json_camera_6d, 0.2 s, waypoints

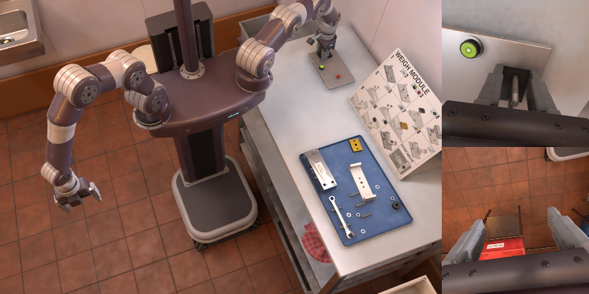R -451 182 1363, 4 50 87, 93 -34 15, 94. L 461 -423 1912, 4 51 86, -33 -81 49, 37. Base. Camera 1496, -4 -50 -87
{"right": {"position": [-0.451, 0.182, 1.363], "rotation": [-0.369, -0.797, 0.478, 0.929, -0.339, 0.152], "gripper": 0.094}, "left": {"position": [0.461, -0.423, 1.912], "rotation": [-0.943, 0.302, -0.137, -0.330, -0.807, 0.490], "gripper": 0.037}, "base": [0.000, 0.000, 0.000]}

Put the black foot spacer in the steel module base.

{"right": {"position": [-0.451, 0.183, 1.363], "rotation": [-0.369, -0.798, 0.477, 0.929, -0.339, 0.151], "gripper": 0.094}, "left": {"position": [0.462, -0.423, 1.913], "rotation": [-0.943, 0.303, -0.135, -0.329, -0.807, 0.490], "gripper": 0.027}, "base": [0.000, 0.000, 0.000]}
